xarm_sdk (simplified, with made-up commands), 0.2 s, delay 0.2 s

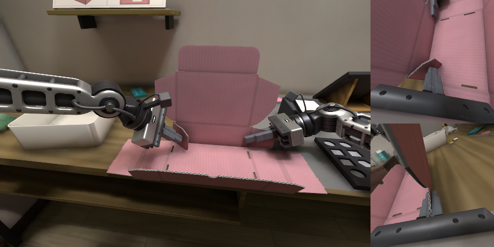R 533 -157 34, 1 93 -37, 99 -7 -14, 2. L 502 51 47, 36 -60 -71, -86 8 -50, 0. Base. Head 3 32. Camera 129 5 331, 85 5 -53, 6 -100 0
right.set_servo_cartesian([533.2, -157.5, 33.6, -159.2, -66.9, 66.8])
right.set_gripper_position(18)
left.set_servo_cartesian([502.2, 50.9, 47.1, -144.8, -29.4, -114.2])
left.set_gripper_position(0)
base.move(0.0, 0.0, 0.0)
head.move(3.3, 32.2)

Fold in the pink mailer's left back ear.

right.set_servo_cartesian([533.4, -157.1, 31.6, -159.3, -66.8, 66.6])
right.set_gripper_position(0)
left.set_servo_cartesian([492.5, 30.0, 81.4, -148.0, -32.0, -113.0])
head.move(3.2, 32.2)
